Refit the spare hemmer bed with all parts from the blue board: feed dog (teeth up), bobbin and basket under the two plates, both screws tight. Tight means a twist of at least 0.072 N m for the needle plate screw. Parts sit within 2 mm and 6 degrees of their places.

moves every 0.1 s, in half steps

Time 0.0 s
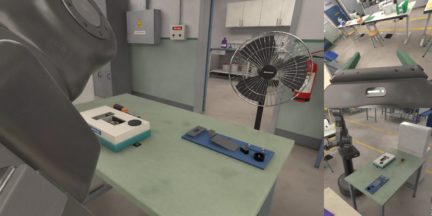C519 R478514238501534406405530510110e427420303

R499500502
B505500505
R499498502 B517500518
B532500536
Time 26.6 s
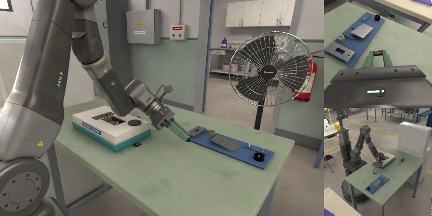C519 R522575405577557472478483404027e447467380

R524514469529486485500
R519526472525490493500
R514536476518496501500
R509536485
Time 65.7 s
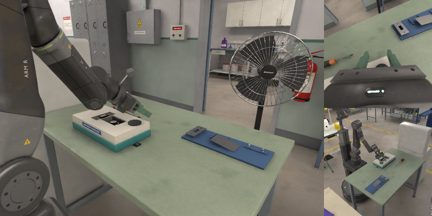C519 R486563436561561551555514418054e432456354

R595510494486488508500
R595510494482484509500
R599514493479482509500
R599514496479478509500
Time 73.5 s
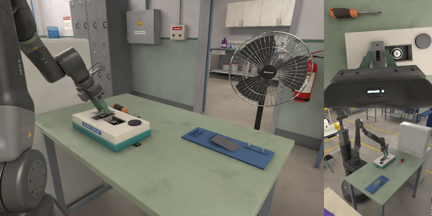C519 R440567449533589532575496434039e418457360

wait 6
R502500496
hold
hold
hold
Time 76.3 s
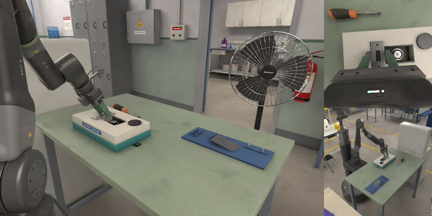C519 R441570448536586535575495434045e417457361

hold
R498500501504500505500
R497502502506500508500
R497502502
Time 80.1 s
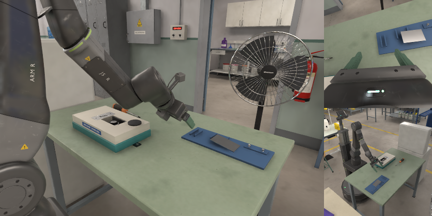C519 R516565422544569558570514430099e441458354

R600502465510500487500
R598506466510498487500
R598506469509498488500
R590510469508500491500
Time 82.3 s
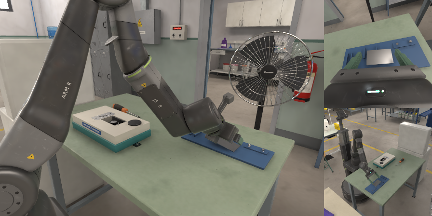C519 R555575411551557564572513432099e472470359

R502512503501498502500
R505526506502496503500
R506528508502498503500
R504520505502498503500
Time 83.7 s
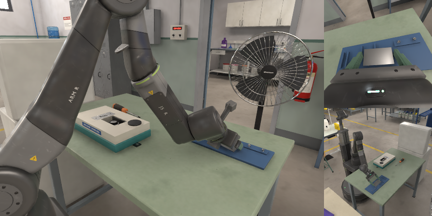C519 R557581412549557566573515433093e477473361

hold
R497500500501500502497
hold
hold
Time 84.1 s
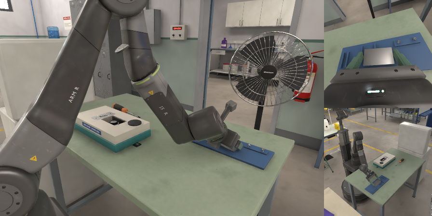C519 R557581413549557566573515433090e477473361

hold
R497488500495500494500
R496476501490500487500
R497472502489500486500
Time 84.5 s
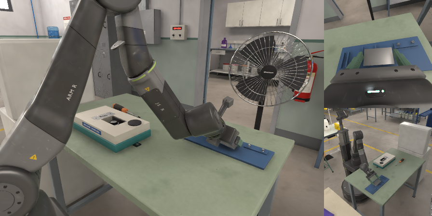C519 R556578413552557563574508433090e475472361

R498478501490500487500
R497486500494500492500
R497494500499500498497
R499498498500500500500
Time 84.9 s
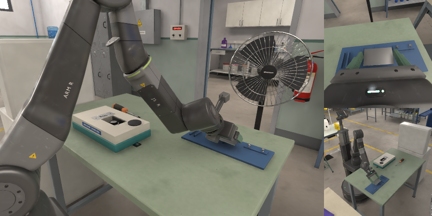C519 R556576413554557561574502433090e471470362

hold
hold
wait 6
R487478503502498499500
R474460505
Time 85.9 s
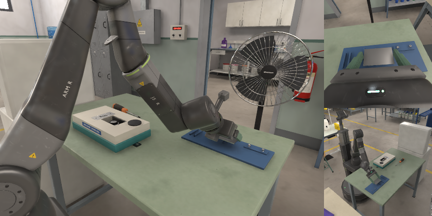C519 R555573413554557562575502433090e470469361

R447456511500498503500
R427466517497500510500
R411476519494502515500
R404484520492504519500
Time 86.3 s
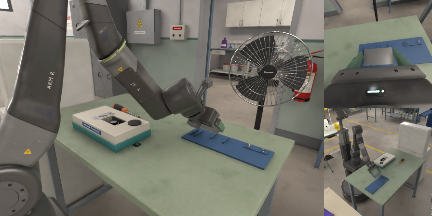C519 R539567417550563560574506433090e457463358

R402488518491506517500
R402490518490506513500
R402490518489504509500
R402492518491502507500
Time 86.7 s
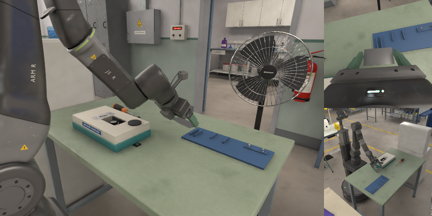C519 R517565421546572552570507429090e442458354

R399492521491500505500
R393492523492500503500
R393492523494500502500
R396492523493498501500
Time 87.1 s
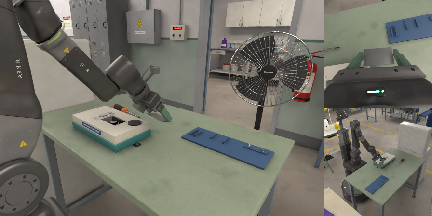C519 R495563426545575548569504428090e430455348

R398492522495498497500
R399490524498500494500
R402490524503500490500
R402492524505498491500
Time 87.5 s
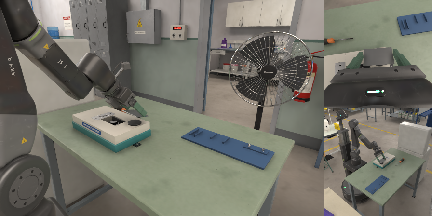C519 R473561432550573547570499428090e424455343

R409496523508494491500
R418502522507492492500
R431512519502490496500
R447522514496488498500
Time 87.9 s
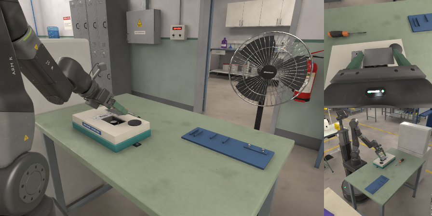C519 R456562436550569552574497432090e422455344

R471528508494492499500
R488528501496496501500
R497518500
hold
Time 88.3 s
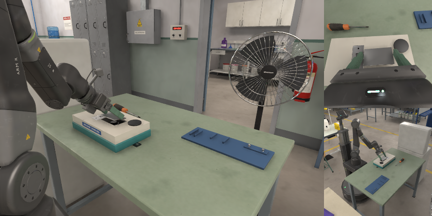C519 R453567437549570552575496434090e422455350

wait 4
R503500500
hold
R502500499
hold
hold
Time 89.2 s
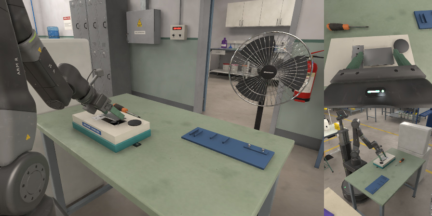C519 R453567437549570552576496435090e422455350

hold
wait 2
R502504499
R502508499
R502510499
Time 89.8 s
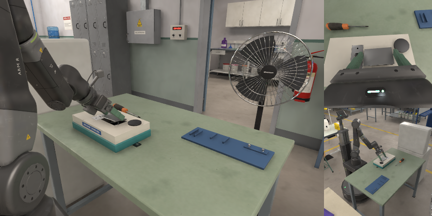C519 R454568437549570552576496435090e422455351

R500508500
R498504501
R497500502
R498500501506502501500
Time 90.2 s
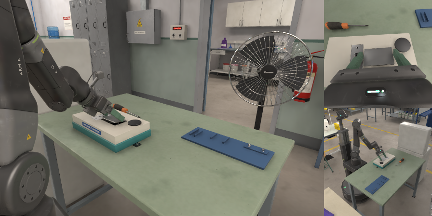C519 R453569437549570552575496434090e423456353

R501502502510502500500
R503502500512500496500
R503502500512500493500
R503502500508500494500
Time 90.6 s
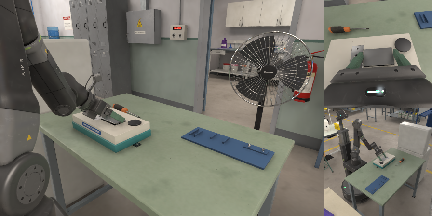C519 R454570437551564557575499434090e424456355

hold
hold
hold
R503500500500500500509
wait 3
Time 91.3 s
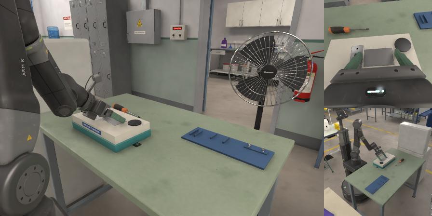C519 R454570437552563558575499434099e424456355

hold
hold
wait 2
R504476499
R515454496498500501497
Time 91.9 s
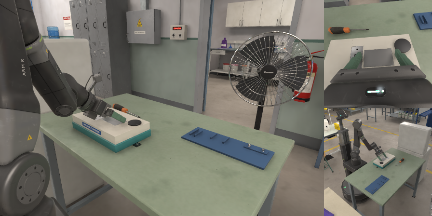C519 R454569437552563557575499434099e424456353

R544452488498504504500
R575464482497508510500
R591480479496514514500
R589494478492516516497
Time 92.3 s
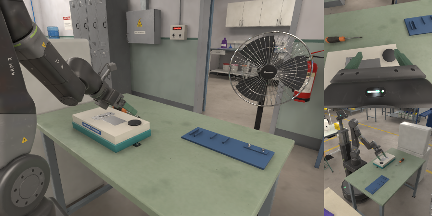C519 R468560434550568553571502430096e424455343

R579502481491516515500
R570506483493516513497
R565508482493516513500
R562508482493514513497
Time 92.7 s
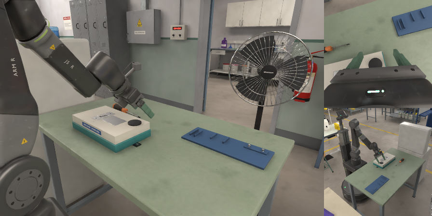C519 R483561431548575545563506423090e425455346

R565508482493514513500
R569508481491516515497
R579510478490518516500
R588512476489520519497
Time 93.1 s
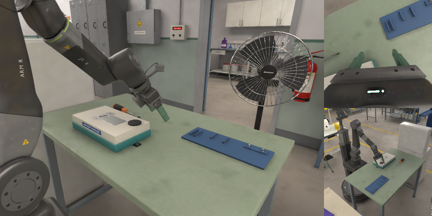C519 R500563426543583535552509415084e430456351

R594514474489520521500
R597512474487522523497
R599512473487522523500
R599512473489522521497
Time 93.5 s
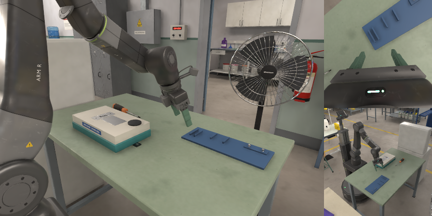C519 R518565421534591524539509408078e442459361

R599510473489522521500
R599508473489522521497
R597510474489522521500
R597510474490520520497
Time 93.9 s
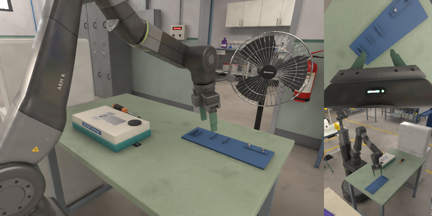C519 R543568415518598510520506402072e461467369

R597510474490520520500
R594510474490520520497
R588514476492518516500
R579516481494514512497
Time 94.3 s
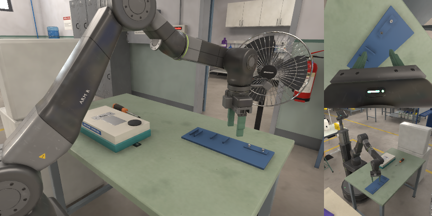C519 R564571409504600502505502400066e481481375

R564520485496508508500
R550526489498504504497
R528530493
R509528498499500498497
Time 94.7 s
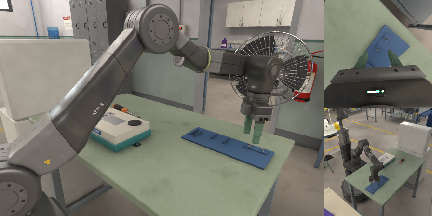C519 R575576407499600500500500400060e492492377

R500514500
R498502501502500499497
hold
R499498498500500500497
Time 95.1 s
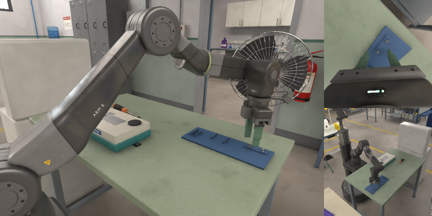C519 R576579407500600500501500400054e492492377

hold
R497498500500500500497
hold
R497498500500500500497
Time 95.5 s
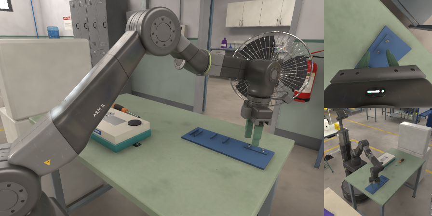C519 R576579407500600500501500400048e492492377

R497498500
R494498499499500498497
hold
R497498500500500500497
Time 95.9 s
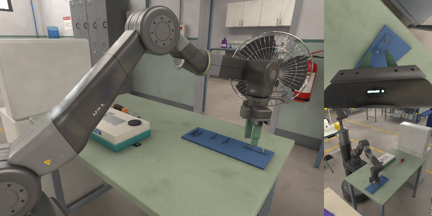C519 R575579407500600500501500400042e492492377

hold
R497498500500500500497
hold
R497498500500500500497
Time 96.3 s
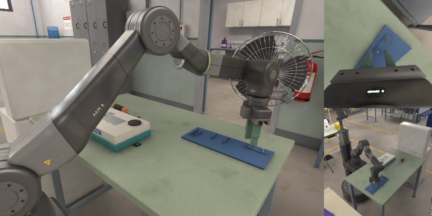C519 R575579407500600500501500400036e492492377

hold
R500498500500500500497
hold
R497498500502500499497
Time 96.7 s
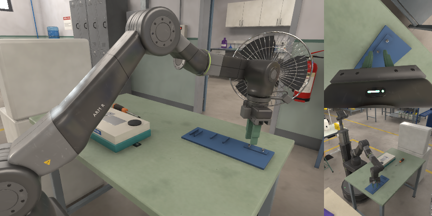C519 R575579407499600500501500400030e492492377

hold
R497498500500500500497
hold
hold
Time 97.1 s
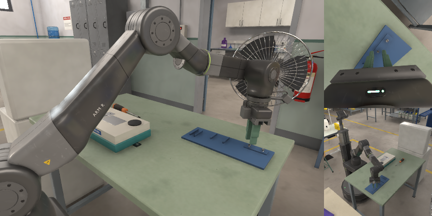C519 R575579407500600500501500400024e492492377

R497504500
R494514499
R494520499
R494518499
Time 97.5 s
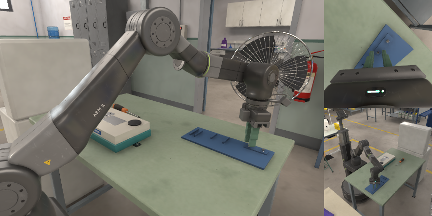C519 R575582407500600500501500400024e492492377

R496510498
R497502500
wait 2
R499498498500500500476
hold
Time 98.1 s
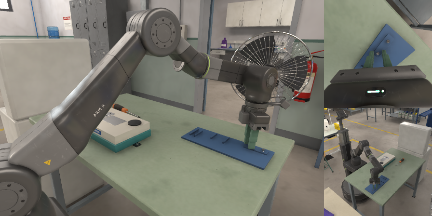C519 R575583407500600500501500400024e493493377

hold
R498498501
hold
hold
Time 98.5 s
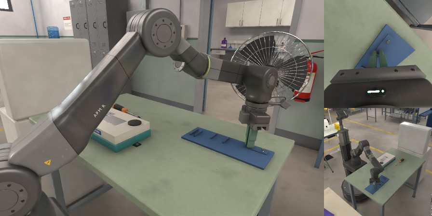C519 R575583407499600500501500400008e493493377

hold
hold
R493474501
R485450504
R456444515499496498500
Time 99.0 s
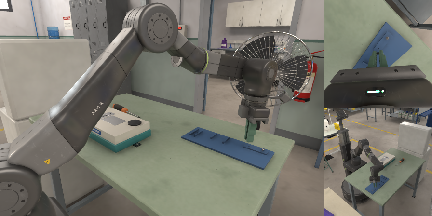C519 R573577408500600500501500400008e491491377

R423456525500492500500
R402466534500488500500
R396476536500482500500
R394484537500480500500
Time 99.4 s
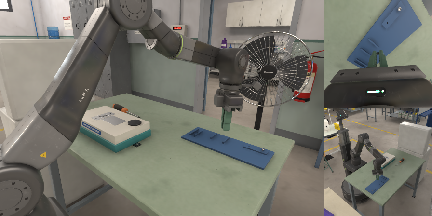C519 R552570415500600500512500401008e476479377

R396488536500478500500
R396490536500478500500
R396488536501478502500
R395488535501478502500
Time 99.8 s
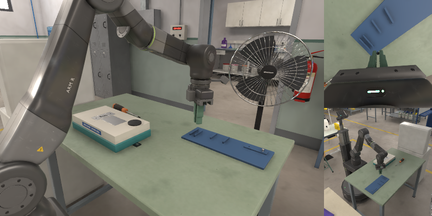C519 R529568423500600500528500404008e462471376

R395490535500478500500
R396490536498478501500
R396488536500478503500
R396488536501478502500
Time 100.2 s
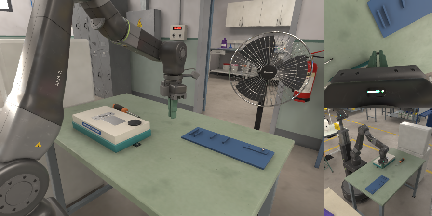C519 R506566432500600500544500410008e449465375

R395490535500478500500
R395490535500478500500
R398490535501478502500
R398488535501478502500
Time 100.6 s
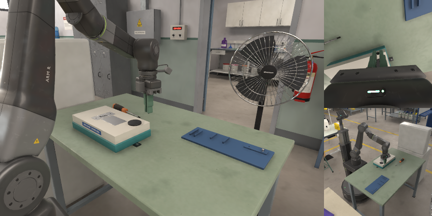C519 R484564440500600500559499419008e438462373

R398488535501478502500
R396490536501478502500
R398492535500480500500
R402494531500484500500
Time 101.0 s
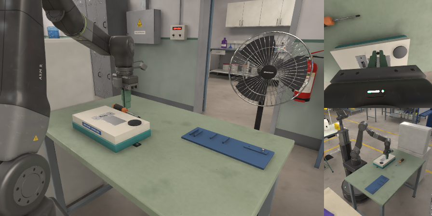C519 R461562448501600500571499429008e430461372

R411498529501486502500
R426504525
R441510519500496503500
R463520511
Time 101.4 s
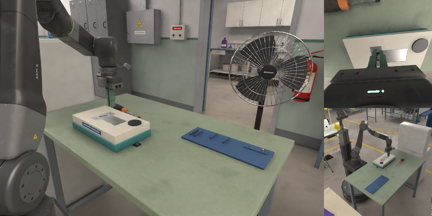C519 R447564453500600500575500433008e424462374

R482524504
R496516501
hold
hold
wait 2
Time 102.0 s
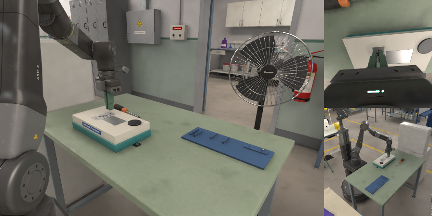C519 R445567454500600500575500433008e424462377

hold
R503500495
hold
hold
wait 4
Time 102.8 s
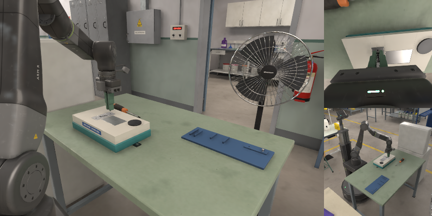C519 R445567454500600500575500433008e424462376

R500504500
R500508500
R500510497
R500508497502500499500
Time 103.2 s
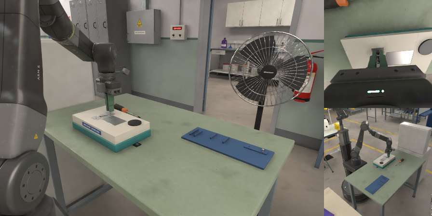C519 R445569454500600500575500433008e424463377

R500506497
R500504497
R499504498
R500504500
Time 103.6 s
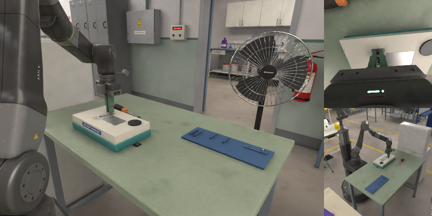C519 R445570454500600500575500433008e424463378

hold
R500500497
hold
hold
R502502499
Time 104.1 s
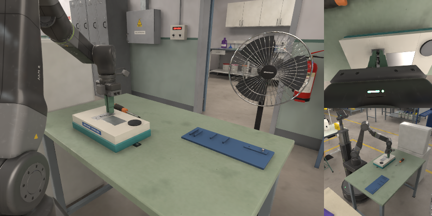C519 R445571454500600500575500433008e424463378

R502504499500506500500
R500504497500546500500
R499500498500588500500
R499500498500606500500
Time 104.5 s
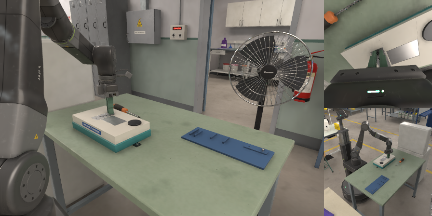C519 R445571454500600500539500408008e424463379

R499500498500608500500
R499500498500608500500
R499500498500608500500
R499500498500610500500
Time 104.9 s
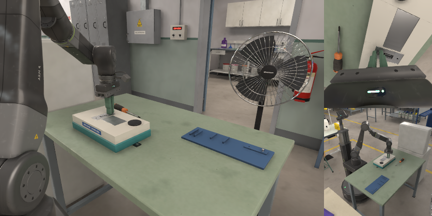C519 R445572454500600500459500409008e424463379

R499500498500610500500
R499500498500610500500
R500500500500608500500
R500500500500608500500
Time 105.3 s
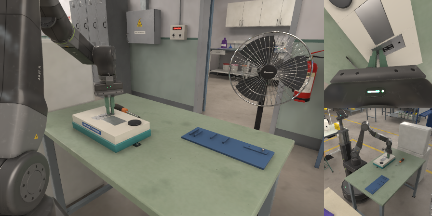C519 R445572454500600499405500468008e424463379

R500500500501610502500
R500500500501610502500
R500500500502610499500
R500500500502610499500
